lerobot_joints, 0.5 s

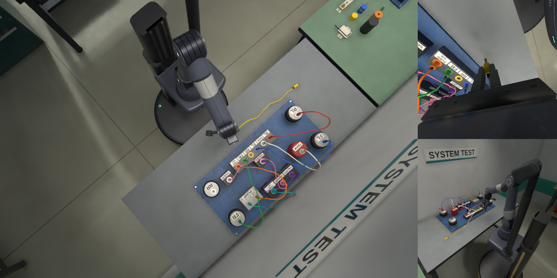R joints 13 15 108 11 57 -89, 392 -40 137, 5 14 -99, -94 34 0, 12. Torso joints 500. Base. Camera 466 -250 1370, -10 10 -99, 68 73 0
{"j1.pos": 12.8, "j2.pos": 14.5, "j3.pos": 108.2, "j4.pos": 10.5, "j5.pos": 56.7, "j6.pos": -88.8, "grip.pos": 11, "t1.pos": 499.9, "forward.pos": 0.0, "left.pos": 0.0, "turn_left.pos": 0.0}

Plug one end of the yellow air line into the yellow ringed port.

{"j1.pos": 20.7, "j2.pos": 30.0, "j3.pos": 94.5, "j4.pos": 40.8, "j5.pos": 58.7, "j6.pos": -106.9, "grip.pos": 0, "t1.pos": 500.0, "forward.pos": 0.0, "left.pos": 0.0, "turn_left.pos": 0.0}
